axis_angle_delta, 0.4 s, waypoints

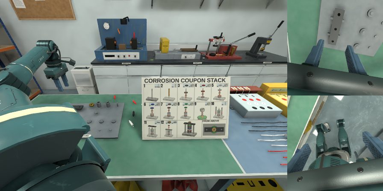R 335 -111 449, 0 0 -100, 0 -100 0, 110. L 191 779 174, -2 0 -100, -71 -70 1, 46. Base. Head 44 34. Camera 93 61 500, 60 57 -56, 69 -72 0

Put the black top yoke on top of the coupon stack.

right position: 0.0 0.0 0.0
left position: 0.0 0.0 -11.2; rotation: -0.85 -0.52 0.10 0.5
base: 0.0 0.0 0.0
